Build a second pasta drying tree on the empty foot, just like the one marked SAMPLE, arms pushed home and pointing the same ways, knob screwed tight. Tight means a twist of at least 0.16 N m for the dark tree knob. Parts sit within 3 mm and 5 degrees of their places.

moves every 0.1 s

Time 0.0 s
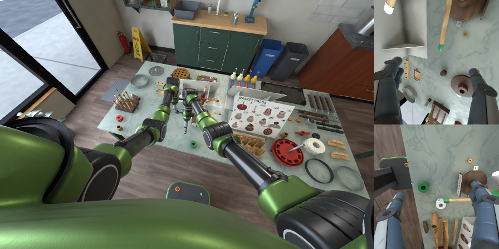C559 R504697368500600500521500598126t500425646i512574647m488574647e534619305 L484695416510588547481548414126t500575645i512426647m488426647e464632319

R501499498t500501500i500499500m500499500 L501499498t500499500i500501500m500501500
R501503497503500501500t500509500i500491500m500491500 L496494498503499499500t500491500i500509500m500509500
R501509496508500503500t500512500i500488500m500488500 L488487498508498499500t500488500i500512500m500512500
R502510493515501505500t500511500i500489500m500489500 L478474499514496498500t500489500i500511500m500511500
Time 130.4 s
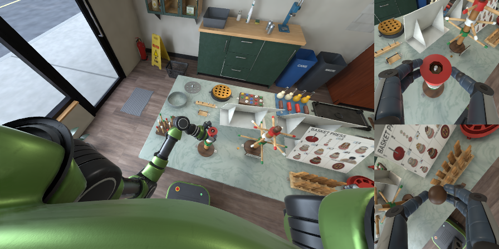C559 R698672253529584546539533414028t500477644i512522646m488522646e604644227 L541672338567564537548501412051t500533645i512466647m488465646e451657261

L499506499
L499506499
L498506499
L498506499
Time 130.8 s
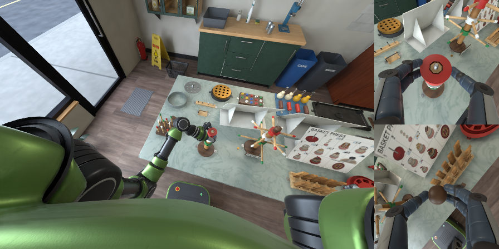C559 R698672253529584546539533414028t500477644i512522646m488522646e604644227 L541674337567564537548502412051t500533645i512466647m488465646e450657260

hold
hold
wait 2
Lt500484496i500515497m500515497
L499503499t500498500i500502500m500502500
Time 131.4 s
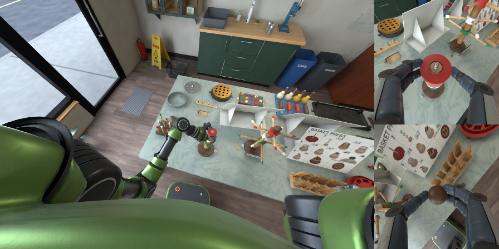C559 R698672253529584546539533414028t500477644i512522646m488522646e604644227 L541675338567564538548502412051t500533645i512466647m488465646e450657260

Lt500501500i500499500m500499500
L498503498t500502500i500497500m500497500
L492499495t500503500i500497500m500496500
L485495491t500507500i500493500m500493500
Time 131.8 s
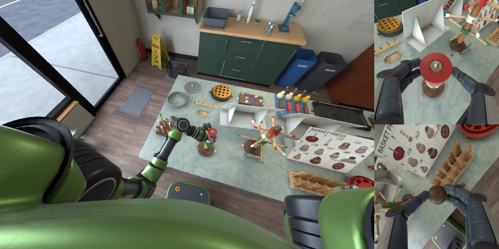C559 R698672253529584546539533414028t500477644i512522646m488522646e604644227 L540676337567564537548501412057t500536645i512463647m488462646e450657260

Rt500526489i500478491m500475490 L477491487t500508500i500493500
L470491485500499500500t500506501i500496500m500497500
L462495490503496497500m500499500
L454501498506493494500
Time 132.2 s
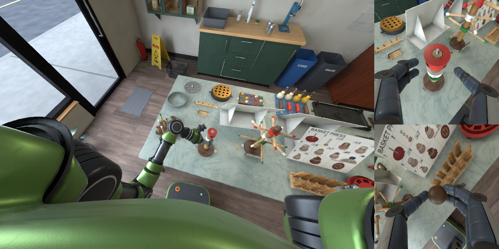C559 R698672253529584546539533414028t500477645i512522646m488522646e604644227 L531673333567563539549502413070t500544645i512457647m488457647e446657253

Rt500521492i500482493m500480492 L447510510510487490500
Rt500518494i500484495m500482494 L442518521512483487500
L440525530515478486500
Rt500519494 L438529534516476485500
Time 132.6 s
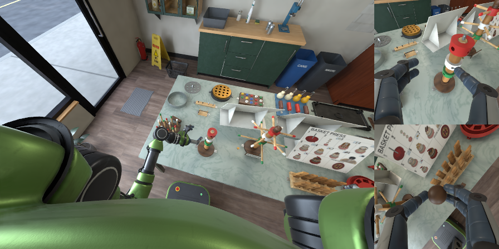C559 R698672253529584546539533414028t500477645i512522646m488522646e605644227 L514678340567548557563504422070t500544646i512457647m488457647e444655238

L438531537517474486500
L438532538517474486500
L439533538518473487500
L441535537517473488500
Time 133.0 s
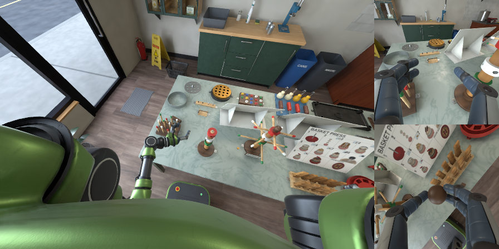C559 R698672253529584546539533414028t500476645i512521646m488522646e605644227 L493687353553524581583504444070t500544646i512457647m488457647e450654234

L445536534515474489500
L452537530513478491500
L466537520509484494500
L480533512505491496500
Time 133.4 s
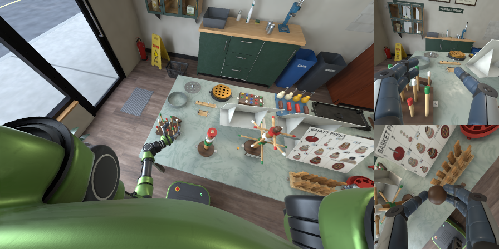C559 R698672253529584546539533414028t500476645i512521646m488522646e605644227 L477699364532505595595501468070t500544646i512457647m488457647e452655242

L491523505
hold
L498503499500499500500
L499500499
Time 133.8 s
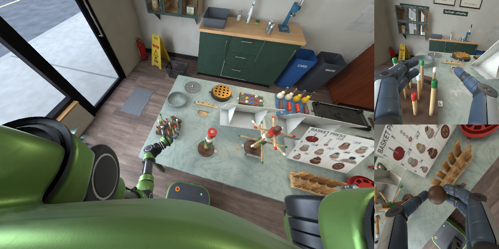C559 R698672253529584546539533414028t500476645i512521646m488522646e605644227 L475705365529503596596500471070t500544646i512457647m488457647e451656246

hold
hold
Lt500492500i500508500m500508500
Lt500488500i500512500m500512500
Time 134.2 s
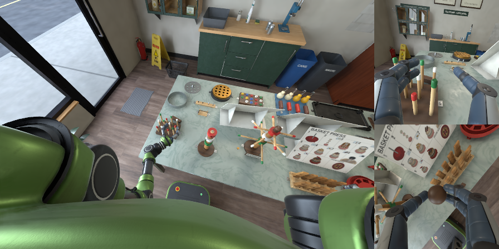C559 R698672253529584546539533414028t500476645i512521646m488522646e605644227 L475705365528503596596500471063t500540646i512461647m488461647e451656245

Lt500488500i500512500m500512500
Lt500488500i500512500m500512500
Lt500496499i500503499m500503499
Lt500487497i500510498m500510498
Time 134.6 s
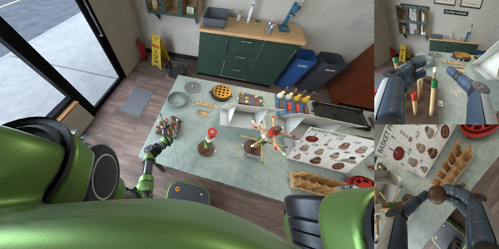C559 R698672253529584546539533414028t500476645i512521646m488522646e605644227 L475705365528503596596500471039t500528645i512472646m488472646e451656245

Lt500498500i500502500m500502500
Lt500489497i500509498m500508498
Lt500502501i500501501m500501501
Lt500493498i500505499m500505499
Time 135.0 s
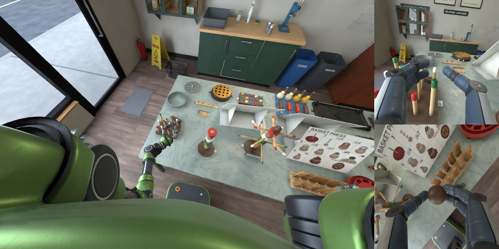C559 R698672253529584546539533414028t500476645i512521646m488522646e605644227 L475705365528503596596500471027t500521644i512478646m488478646e451656245

Lt500504502i500498501m500498501
hold
hold
Lm500499501
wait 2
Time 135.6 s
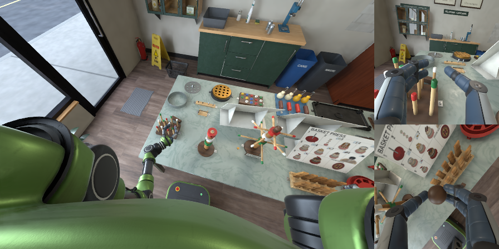C559 R698672253529584546539533414028t500476645i512521646m488522646e605644227 L475705365528503596596500471031t500524646i512477646m488476647e451656245

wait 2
L498503499
L497509499
L496515499
L497519500
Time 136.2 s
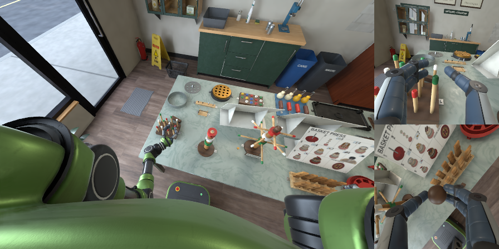C559 R698672253529584546539533414028t500476645i512521646m488522646e605644227 L474708365528503596596500472031t500524646i512477646m488476647e451656247

L498520500
L499520500
L499518500
L499516499
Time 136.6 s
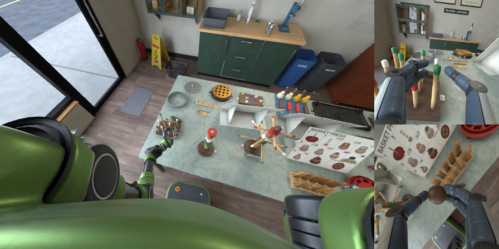C559 R698672253529584546539533414028t500476645i512521646m488522646e605644227 L474715365528503596596500471031t500524646i512477646m488476647e450657252

L499512499
hold
hold
hold
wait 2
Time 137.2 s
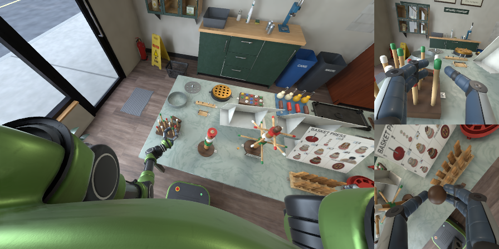C559 R698672253529584546539533414028t500476645i512521646m488522646e605644227 L474717365529503596596500471031t500524646i512477646m488476647e450657254

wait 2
Lt500495500i500504500m500505500
hold
Lt500495500i500504500m500505500
Lt500495500i500504500m500506500
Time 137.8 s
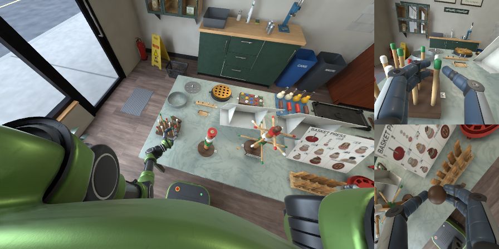C559 R698672253529584546539533414028t500476645i512521646m488522646e605644227 L474717365529503596596500471021t500519646i512480646m488481647e450657254

Lt500495500i500504500m500505500
Lt500495500i500504500m500506500
Lt500495500i500504500m500506500
Lt500495500i500504500m500506500
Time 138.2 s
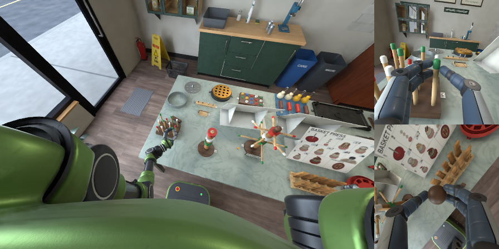C559 R698672253529584546539533414028t500476645i512521646m488522646e605644227 L474717365529503596596500471011t500514646i512485646m488487647e450657254

Lt500499499i500504500m500501499
Lt500498499i500501500m500503499
Lt500494498i500502499m500505498
Lt500491497i500504498m500508498
